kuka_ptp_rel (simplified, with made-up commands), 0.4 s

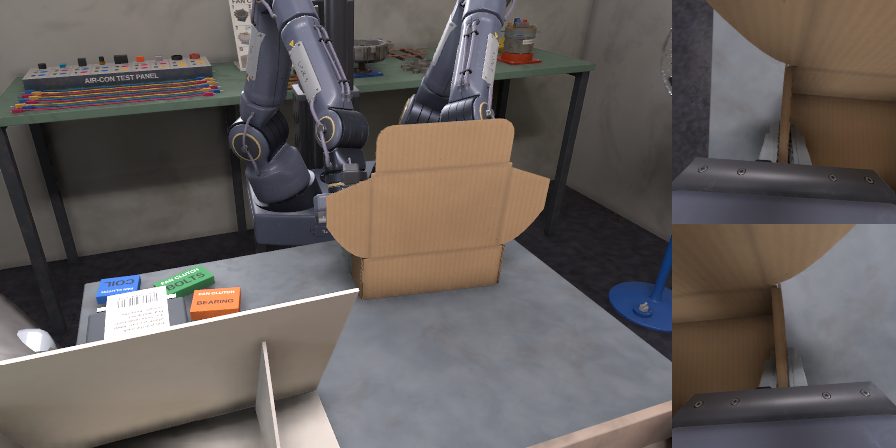R joints -54 35 -41 110 -17 23 35, 508 -94 22, 47 -2 -88, -5 -100 0, 9. L joints -23 26 -8 111 -51 27 51, 520 125 29, 50 -2 -87, -5 -100 -1, 12. Torso joints 381. Base. Camera 1225 -286 495, -86 19 -47, 22 97 -1

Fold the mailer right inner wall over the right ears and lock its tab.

R: PTP_REL {A1 -0.03, A2 0.05, A3 -0.04, A4 0.12, A5 -0.03, A6 -0.16, A7 0.07}
R: GRIP(6.8)
L: PTP_REL {A1 0.06, A2 -0.09, A3 -0.05, A4 0.05, A5 -0.03, A6 -0.02, A7 -0.01}
L: GRIP(6.3)
